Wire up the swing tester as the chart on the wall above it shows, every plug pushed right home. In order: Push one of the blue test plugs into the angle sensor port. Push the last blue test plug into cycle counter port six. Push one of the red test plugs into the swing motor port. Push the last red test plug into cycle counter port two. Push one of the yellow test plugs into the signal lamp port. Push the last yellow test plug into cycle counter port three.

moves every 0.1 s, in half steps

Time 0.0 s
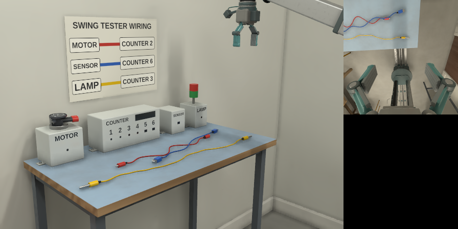C514 R568519589500600500574500567096e584471571

R500500500500500500460
R500504500500502500460
R502512498502506502460
R502530496504516502460
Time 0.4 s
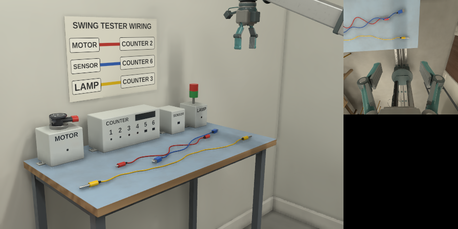C514 R568520589500600500575500566072e584472571

R505548492506526505460
R505564490508536505462
R505576488510540505500
R505582488510544505500
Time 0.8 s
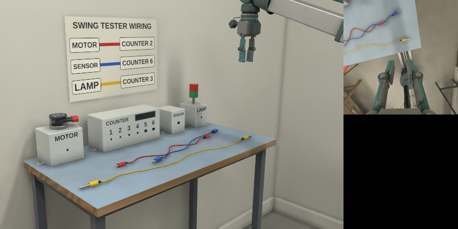C514 R569531587497600505587500549027e586481567

R505582488512544505500
R507582489512546505500
R507582487512544505500
R507582487512544503500
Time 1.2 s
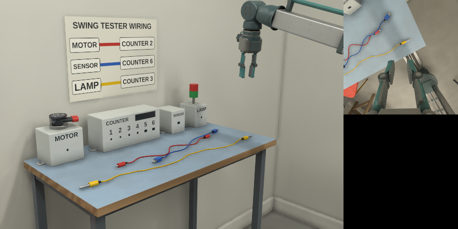C514 R570546585497599513597500523027e588494561

R507582489512544501500
R507582489512546501500
R507582489512546501500
R507582489512544499500
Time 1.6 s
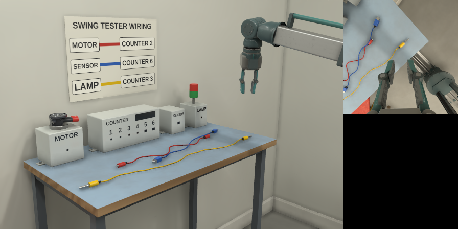C514 R572560583501598520600500496027e588507555

R507582487512544499500
R507582487510544497500
R507582487510546497500
R509582489510546497500
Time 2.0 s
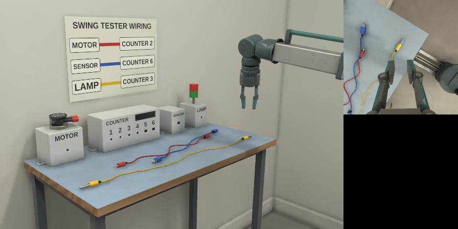C514 R573574581508596525595500470027e586521550

R507582489511544495500
R507576489511540495500
R505566488509536495500
R507552491506528497500
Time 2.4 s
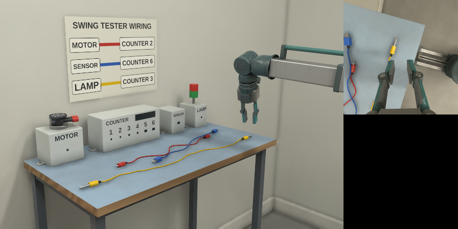C514 R574587579517594528585500448027e583534546

R505538492
R502524496502508498500
hold
hold
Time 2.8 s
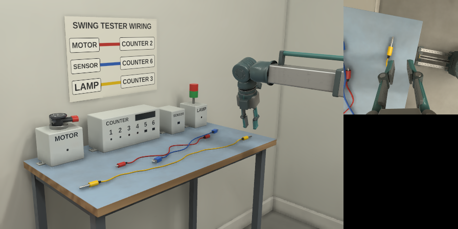C514 R575591579520594528582500443027e582539546

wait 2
B504500500
B515500500
B530501500
B544501499
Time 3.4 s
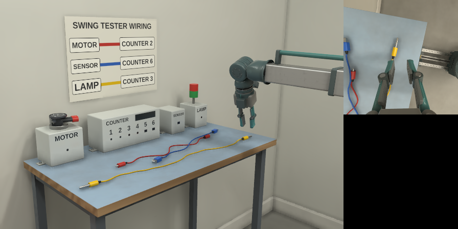C514 R571591583519594528582500443027e578539550

R498504502 B554500499
B560501500
B560501500
B556501500
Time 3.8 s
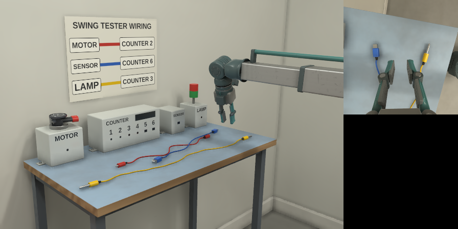C514 R554591601520594528582500443027e561539568

B548501499
B537500499
B522500500
hold
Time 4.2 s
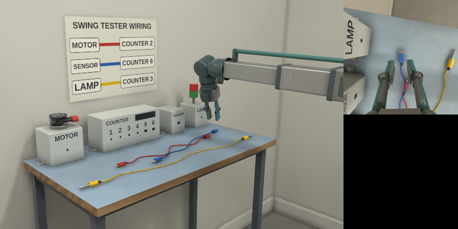C514 R543592614520594528582499443027e550539580

hold
hold
hold
hold
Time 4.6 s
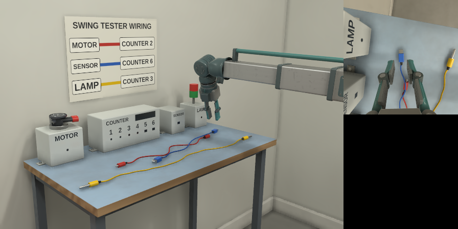C514 R543591613520594528582500443027e550539580

hold
hold
R502510502
R504522502
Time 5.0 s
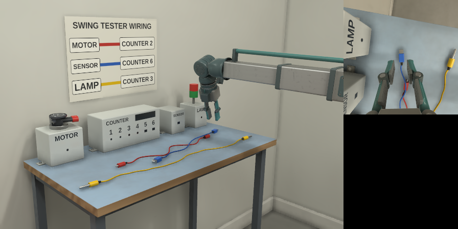C514 R544592613520594528582500443027e550539580

R506542505
R506556505
R506560505500498502500
R504554504
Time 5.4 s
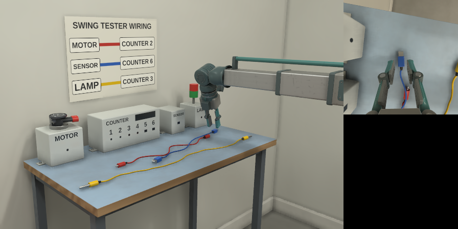C514 R544601614519594528583500443027e551546581

R504540502
R502526502500500500500
R500514500
hold
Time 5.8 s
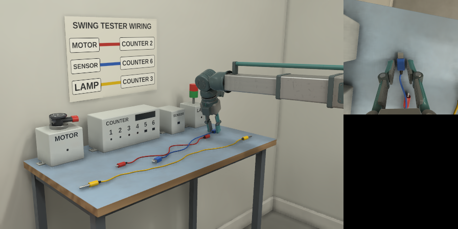C514 R545606614519594528583500444027e552551581

R500502500
R500500500500500500474
hold
hold
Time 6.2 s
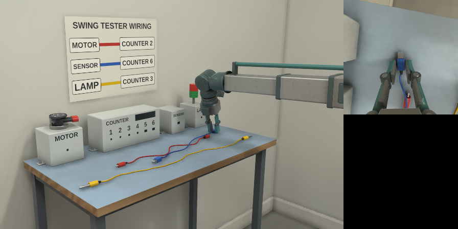C514 R545606614519594528583500444016e552551581

hold
hold
hold
R500498500
R500490500
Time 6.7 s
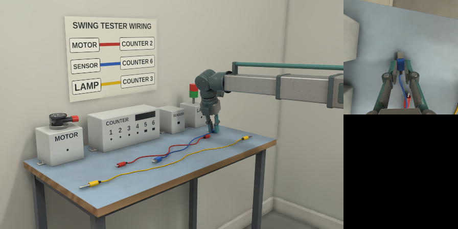C514 R545606614519594528583500444015e552551581

R500478500500496500500
R498468500500484500500
R496460498500472500500
R492454495500462500500
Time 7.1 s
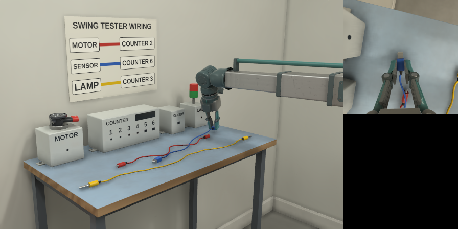C514 R544601614517594529587500450015e553547580

R489452493500458500500
R485454488500454500500
R482456484500454500500
R474462479500454500500
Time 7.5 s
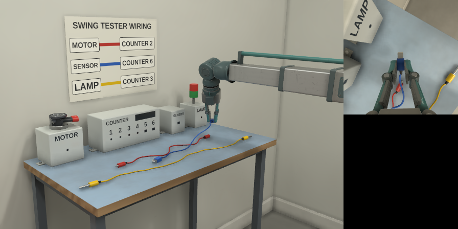C514 R542593612509594533597500474015e555540576

R468470475500454500500
R465478470500452500500
R461486468500452500500
R461494468500454500500
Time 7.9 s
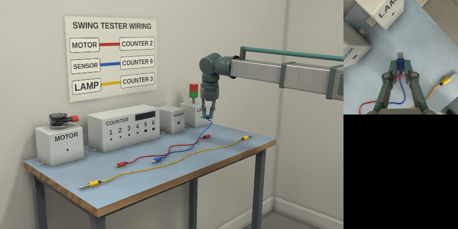C514 R536588607499594534600500503015e555536571

R457500469500454500500
R457506471500454502500
R454510475500454502500
R454514483500454502500
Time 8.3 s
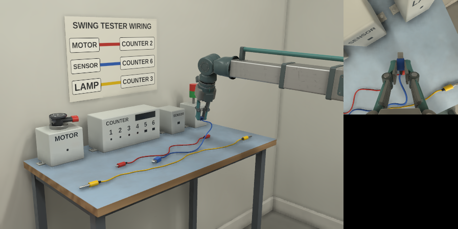C514 R529589602490594533595500530015e554537568

R450518493500454500500
R453520503500454500500
R457522512500454500500
R464522514500458500500
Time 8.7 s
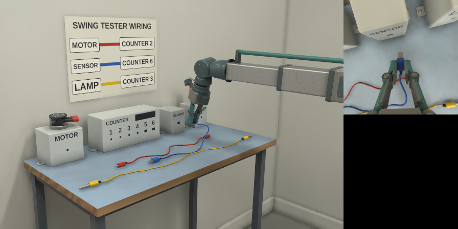C514 R521592602481594528584500555015e550540570

R470520517500466500500
R476518516500478500500
R482514514500488500500
R491510509
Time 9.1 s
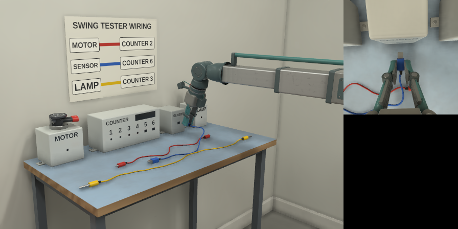C514 R516596605477594525574500568015e548542574

R495504506
hold
hold
hold
R498500504
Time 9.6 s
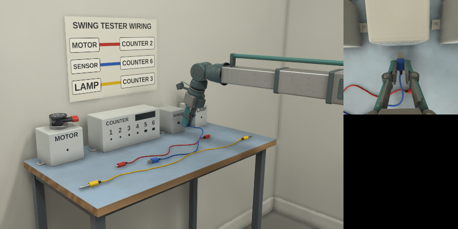C514 R516596605477594525573500568015e548543575

R493500507
R491500511
R489500513500498502500
R489500513
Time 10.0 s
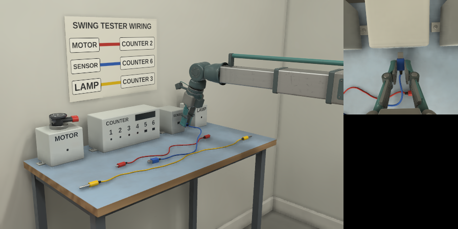C514 R514596607477594525573500568015e546543576

R487500513
R484500514
R484500516
R484500518502500500500
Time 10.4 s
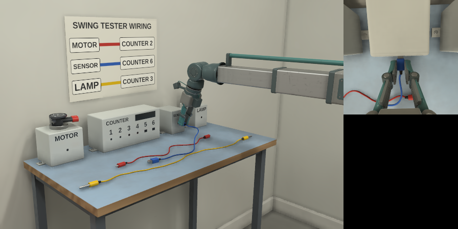C514 R512596609476594524573501569015e544543579

R482500520504500502500
R482500520
R480500520
R484500516
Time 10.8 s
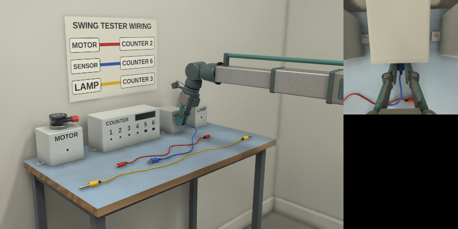C514 R511596611477594525573500569015e543543580

hold
hold
R493500507
R500500500502500502500
hold
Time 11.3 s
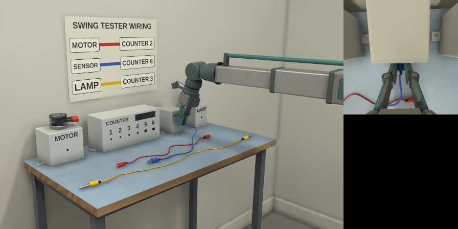C514 R511596611476594525573500569015e543543580

R500500500500500500511
hold
hold
hold
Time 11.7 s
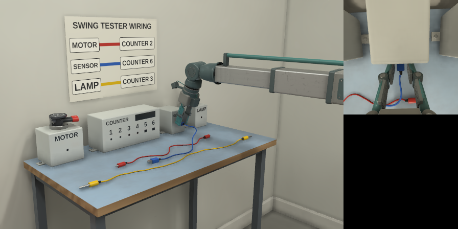C514 R511596611476594525573500569026e543543580

R502498498
R503490492
R506478485500498500500
R504466466500490500500
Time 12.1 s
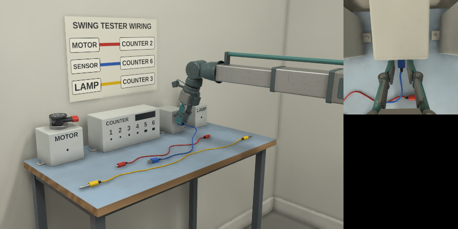C514 R511594609476594525572500569026e543542579

R501458448500480500500
R493462429500468500500
R486468420500460500500
R481478414500456500500
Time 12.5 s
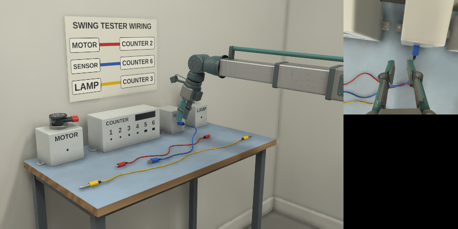C514 R510588597472594520558500581026e545536571

R477484413500454500500
R473490411500452500500
R471494412500454500500
R469496412500454500500
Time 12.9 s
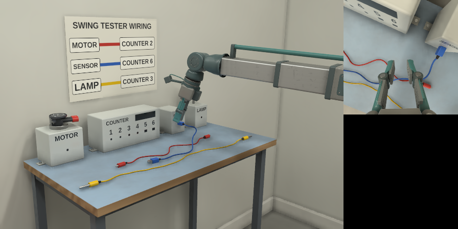C514 R506586582468594512533500594026e544534562

R469498410500454500500
R469500412500454500500
R469504412498454500500
R469506414498454500500
